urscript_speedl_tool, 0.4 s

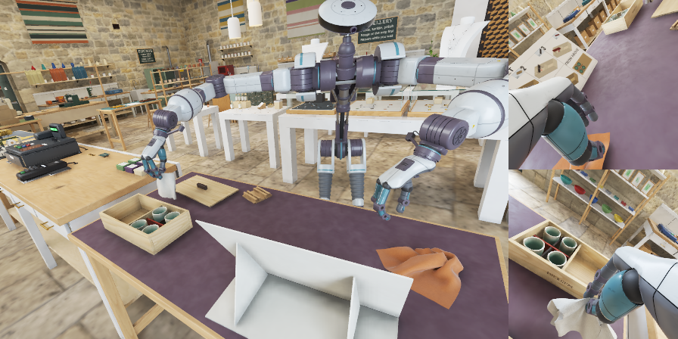R -472 423 1049, 0 100 -1, -56 -1 -83, 0, tips 21 47 153, 33 63 155, 5 61 155. L 361 448 655, -1 100 -1, 96 1 29, 40, tips 21 -28 153, 30 -88 155, 6 -88 154. Base. Camera 1421, -4 39 92, 99 11 0

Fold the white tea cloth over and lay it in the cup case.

speedl(in_tool([0.001, -0.001, 0.001, 0.00, 0.00, 0.00]), a=5) # right
rq_move(255) # right
set_thumb([0.000, 0.000, 0.000]) # right
set_index([0.000, 0.000, 0.000]) # right
set_middle([0.000, 0.000, 0.000]) # right
speedl(in_tool([0.000, 0.000, 0.000, 0.00, 0.00, 0.00]), a=5) # left
rq_move(169) # left
set_thumb([0.000, 0.000, 0.000]) # left
set_index([0.000, 0.000, 0.000]) # left
set_middle([0.000, 0.000, 0.000]) # left
set_base([0.000, 0.000, 0.000])
